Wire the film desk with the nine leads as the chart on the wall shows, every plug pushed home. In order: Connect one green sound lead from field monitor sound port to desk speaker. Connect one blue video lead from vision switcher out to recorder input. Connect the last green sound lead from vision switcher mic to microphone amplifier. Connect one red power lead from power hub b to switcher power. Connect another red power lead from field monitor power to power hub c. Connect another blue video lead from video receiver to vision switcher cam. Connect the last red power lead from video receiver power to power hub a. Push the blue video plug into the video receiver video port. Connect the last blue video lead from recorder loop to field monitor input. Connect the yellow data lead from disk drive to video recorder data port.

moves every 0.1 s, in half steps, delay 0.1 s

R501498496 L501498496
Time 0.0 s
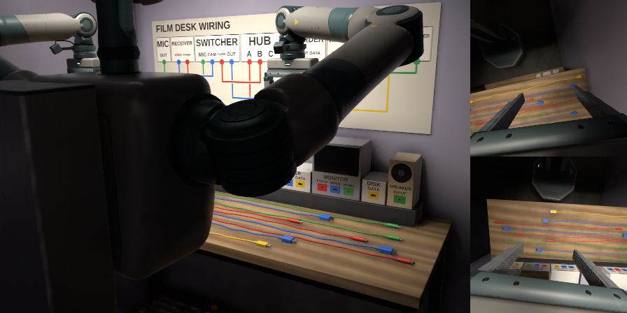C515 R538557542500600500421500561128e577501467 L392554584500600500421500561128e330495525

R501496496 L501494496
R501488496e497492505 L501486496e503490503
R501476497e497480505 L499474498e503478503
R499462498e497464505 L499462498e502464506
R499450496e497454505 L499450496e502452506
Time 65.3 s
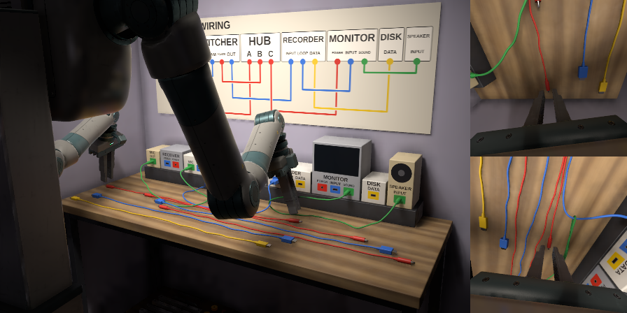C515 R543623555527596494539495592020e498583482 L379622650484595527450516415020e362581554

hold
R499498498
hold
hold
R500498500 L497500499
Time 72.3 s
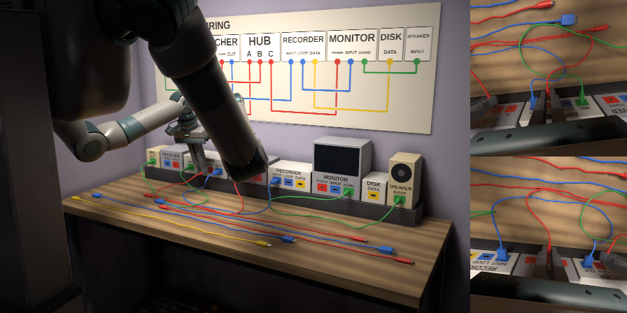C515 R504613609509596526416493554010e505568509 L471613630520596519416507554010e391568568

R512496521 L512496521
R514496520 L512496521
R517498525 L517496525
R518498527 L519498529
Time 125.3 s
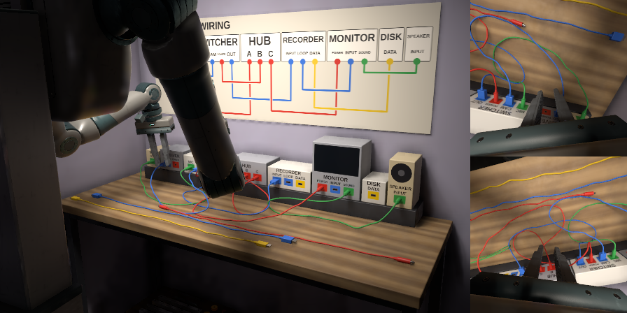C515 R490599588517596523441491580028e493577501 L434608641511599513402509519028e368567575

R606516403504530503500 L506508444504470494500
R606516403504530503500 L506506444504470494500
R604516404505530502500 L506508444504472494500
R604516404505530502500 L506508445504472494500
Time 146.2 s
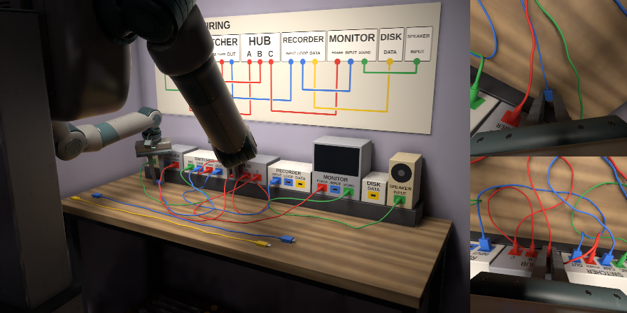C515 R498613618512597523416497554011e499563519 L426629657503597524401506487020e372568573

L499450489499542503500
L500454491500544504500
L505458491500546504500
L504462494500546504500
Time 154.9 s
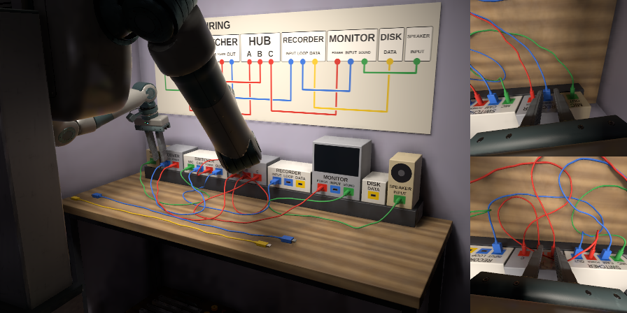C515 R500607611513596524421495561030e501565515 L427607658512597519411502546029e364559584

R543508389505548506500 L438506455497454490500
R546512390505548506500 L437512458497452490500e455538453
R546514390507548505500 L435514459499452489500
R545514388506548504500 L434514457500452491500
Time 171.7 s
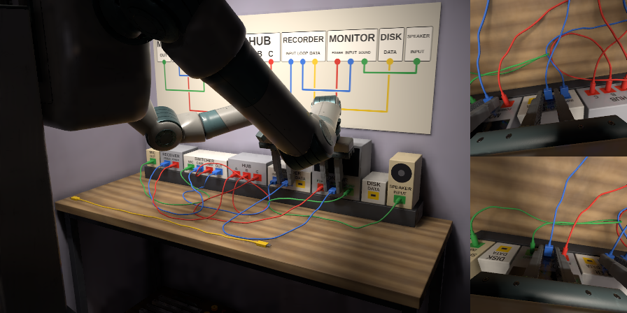C515 R573612570514596522416500554028e535552474 L540611591514597522416500554028e449557553

R476460476503512503500e506512480 L414452503497482497500
R465472467503522503500e498524472 L387460512497474497500
R458488460504528504500 L371472516497470494500
R456500457504532504500 L364478517497468494500
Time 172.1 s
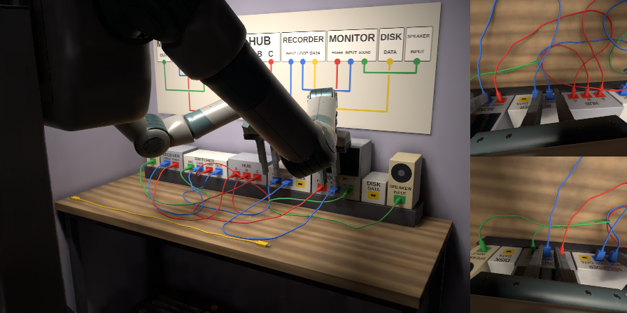C515 R569607566515596522421498561028e536555470 L526603592514596523411503545028e440563555

R454504458506532506500 L362480519497468494500
R454508458504532504500 L364480520497468494500
R456508457504532504500 L362480522499470496500
R457508458504534504500 L362480522499470496500
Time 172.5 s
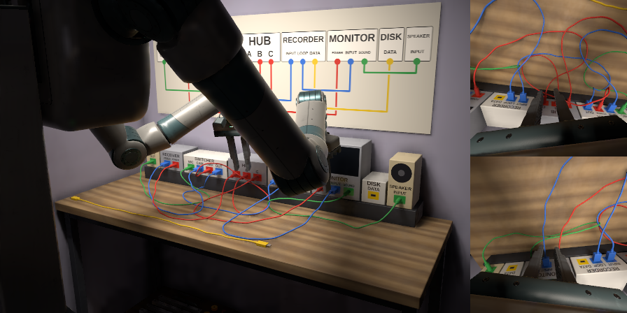C515 R562608559517596522434494575028e531563464 L503600595514596524404507528028e422571555

R455508460506534506500 L361482520499468496500e405522500
R454508458506532506500 L362488519499468496500
R457508458506532503500 L362494519499468496500
R457508458506532503500 L362502519499468496500
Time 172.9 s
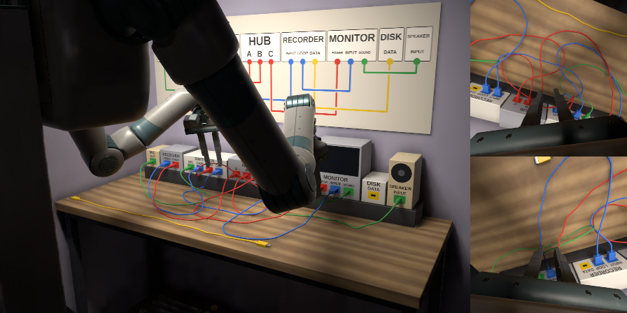C515 R554609552518596522450490586028e525570459 L480597599513596526401511510028e405576554

R457508458506534503500 L364508520500468494500
R456508457506534503500 L364514520501468496500
R456506457506534503500 L364518520501468496500
R457506458507532502500 L365520519501468496500
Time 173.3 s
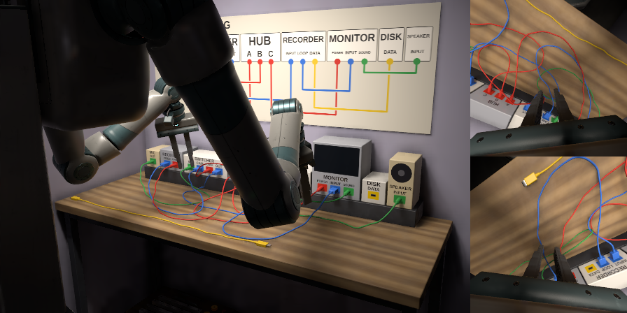C515 R547611545521595522468486594028e517576454 L457599603512595528401515491028e388579550

R458508457507532502500 L367522517503468494500
R458508457507532502500 L367522517503470494500
R456508457507534502500 L365520519503470494500e405498453
R456508457506534500500 L365520519501470496500e412494452
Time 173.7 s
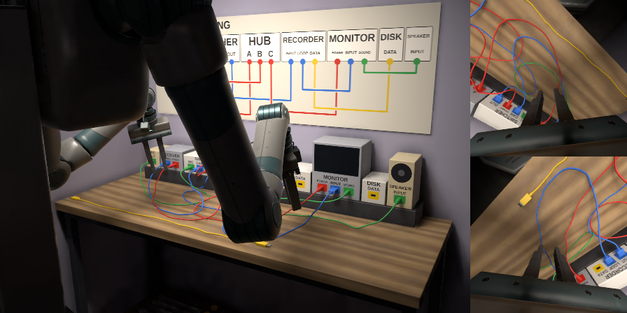C515 R539612539524595522486481597028e507582448 L434603607510595530405519474028e371581542

R457508458506532500500 L365520519504468496500e417494449
R457508458507532499500 L367522517504468496500e425494445
R458508457507532499500 L368522519504468496500
R458508457507534499500e444516471 L368520519504470496500
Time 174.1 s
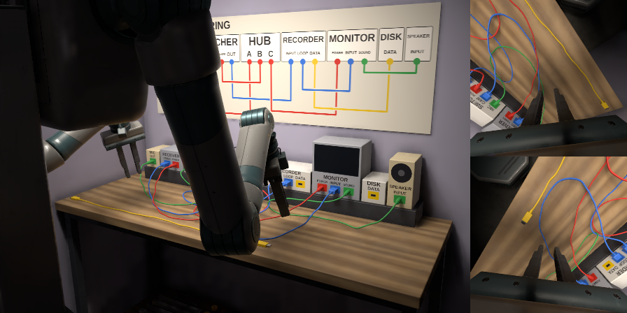C515 R532614532528594520505477597028e497586444 L411607611508594533412522457028e356580533

R458508457507534499500 L365520519504468496500
R457508458506534497500 L365520519504468496500
R457510458504532499500 L367522517506468497500
R461512460501532499500 L367522517506470497500
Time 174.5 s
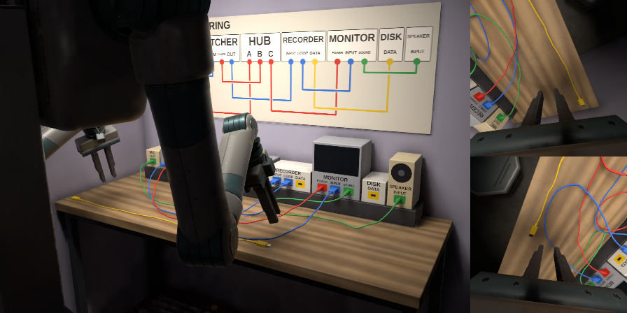C515 R524615525533593518524473593028e487589438 L388611615504593536422526442028e346579523

R465516464497532500500 L367522517504468499500
R471520470491532503500 L370524517503468500500
R476524476489530505500 L388530514499466504500
R483524483487524507500e491494528 L415536510490466510500
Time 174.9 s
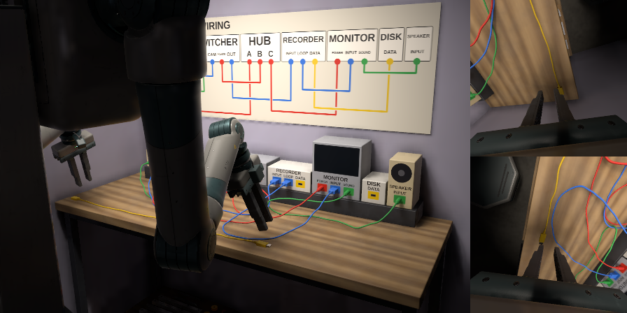C515 R518618519535593510542475588028e477590437 L366616618499593538435528430028e340577516

R490522487487518507500e508494526 L446534505486470514500
R497516491489512505500e514494523 L473526501486478514500
R500510494493508504500 L489516497488488511500
hold
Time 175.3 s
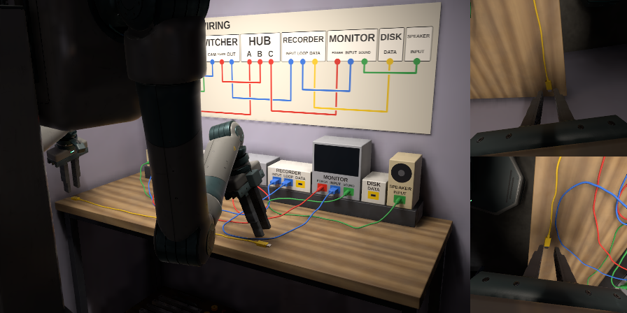C515 R517622518532595499552483584028e476589441 L357621620487595530445518418028e342578520

L499500496497498503500
hold
hold
hold
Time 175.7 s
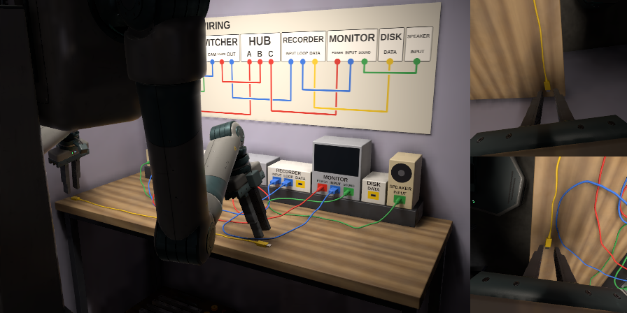C515 R517622518532595498553484584028e476588442 L357622619485595527446516417028e342577522

hold
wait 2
R503498497 L501498496
hold
hold
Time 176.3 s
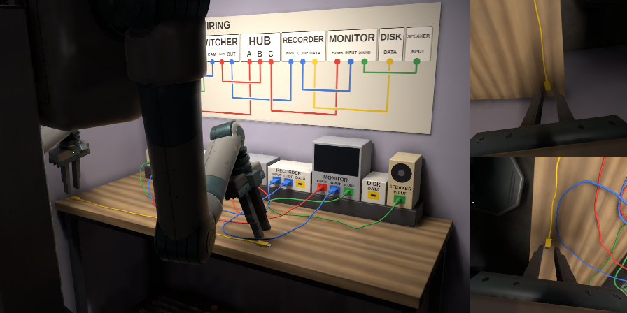C515 R517622518532595498553484584028e476588442 L357622619485595527446515417028e343578522

hold
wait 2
R498494507503498500500e510500504
R497486523507496499500e521498507
R495478541513496499500e538496513
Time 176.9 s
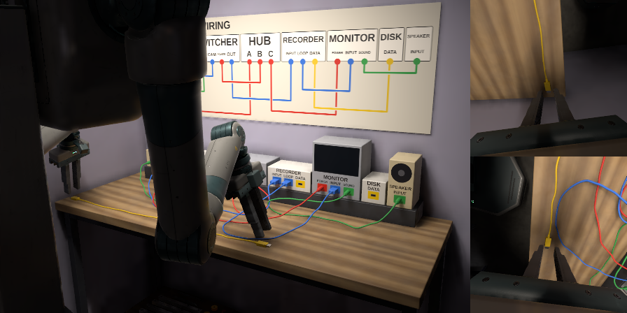C515 R517622518532595498552484584028e477588442 L357622619485595527446515417028e343578522

R491468556516494499500e555492519
R483462569518492499500e572488522
R477458575521488499500e589484526
R469458574523488500500e601478527
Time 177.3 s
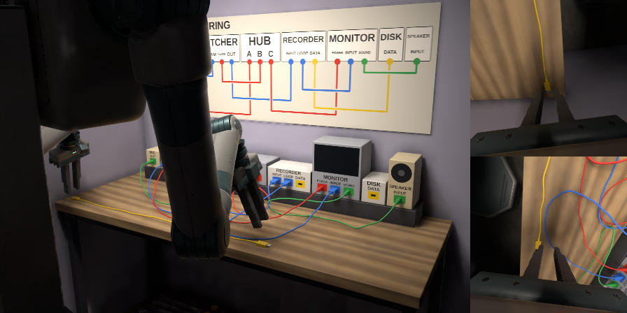C515 R516618527533594507549477584028e485587445 L357622619485595527446515417028e343578522

R466462566520486503500e611470529
R464468552515488505500e620460529
R464480532508488506500e625452529
R469492511504492507500e628444526
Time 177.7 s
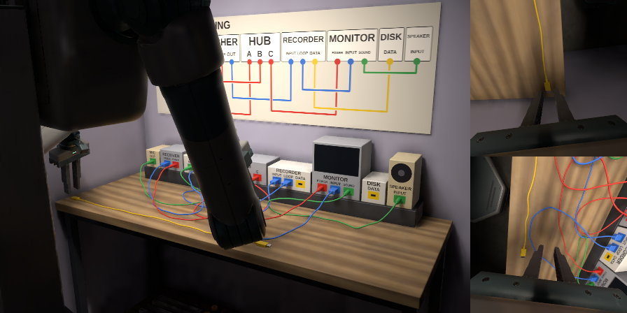C515 R510611539532593520543467584028e503583449 L357622619485595527446515417028e343578522

R479506487497494506500e628436524
R494516465491498506500e626430518
R509522446486504505500e619426513
R522526434482508504500e609426509
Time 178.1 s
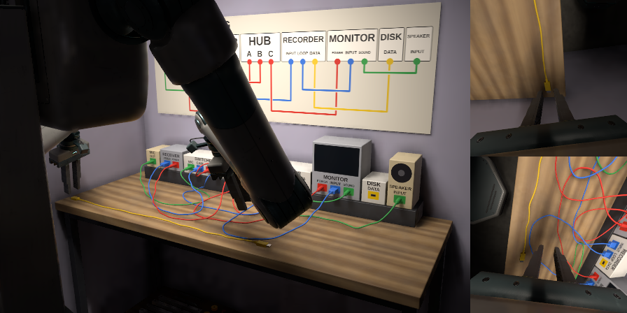C515 R506611539530593521540468586028e524573453 L357622619485595527446515417028e343578522

R532526424480512502500e597426506
R540524420479514501500e585430504
R542520423480516500500e572438500
R538514433483514500500e557448501
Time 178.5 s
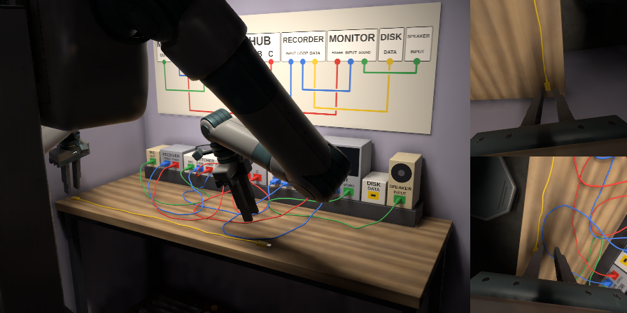C515 R511616528530595510546477586028e541561454 L357622619485595527446515417028e342578521

R532510444487512498500e541458499
R523506461490508498500e528470501
hold
R506500489
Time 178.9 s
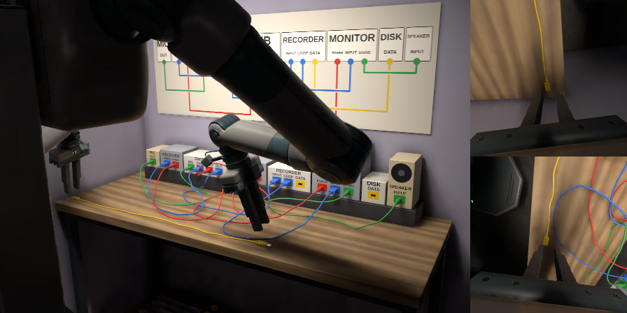C515 R517618519532595500551483584028e550553453 L357622619485595527446515417028e342578521

hold
R500498497500502500500
R500498497
hold
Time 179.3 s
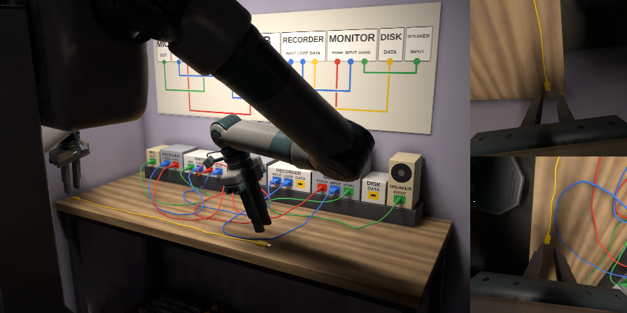C515 R517618518532595498552484584028e550552453 L357622619485595527446515417028e342578521

R500504497499500501497 L501498499500500500497
R497520497496500504500 L503502497497500503500
R494534500491500506500 L506506497491500506500
R491538503484500510500 L510514499484500510500
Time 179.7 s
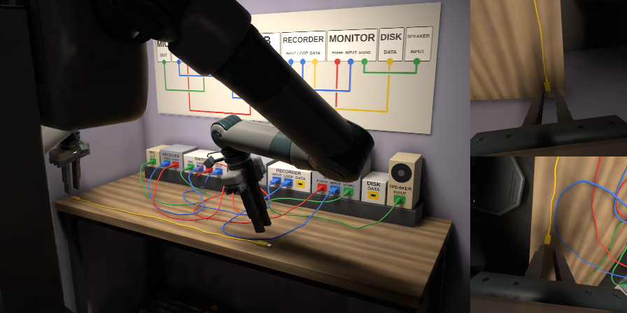C515 R517619518531595497553485584025e550553453 L357622619485595527446515417025e343578522

R490534504481500512500 L511522497481500512500
R493532504483500511500 L510526499483500511500e513494543
R496530501489500508500 L506526497489500508500
R496528499 L503524497493500504500
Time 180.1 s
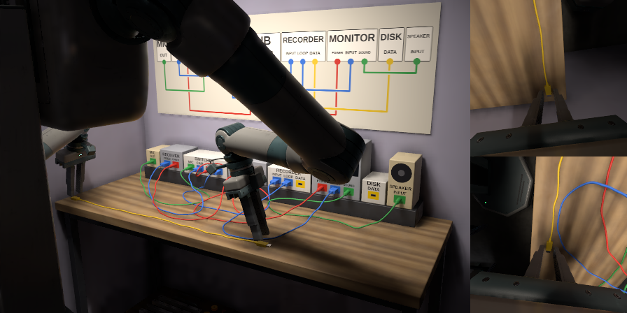C515 R516626518525596488554497584025e547555456 L359626619479596518446504416025e345577528

R499522496e496502504 L501522496
hold
hold
hold
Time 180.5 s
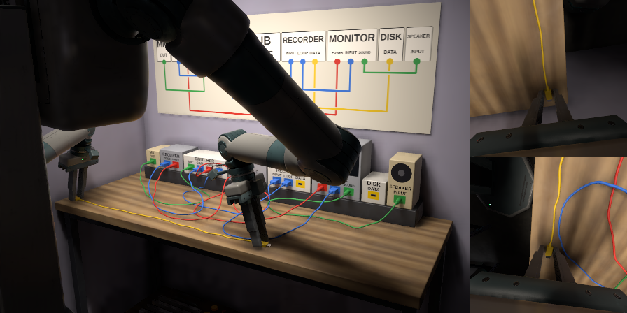C515 R515630518523596485553500584025e545555457 L359630619477596515446500416025e346577530

R501500499
hold
R500500497500500500475 L500498497500500500475
hold
hold
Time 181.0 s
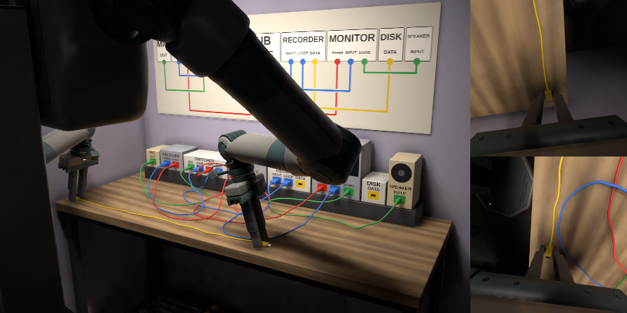C515 R516630519523596485553500584016e545555457 L359630619477596515446500416019e346577530

hold
R500498497
R499492499504500499500 L500492497504500499500
R497482500507500496500 L503480497509500494500
R499460501517500489500 L509458494517500489500
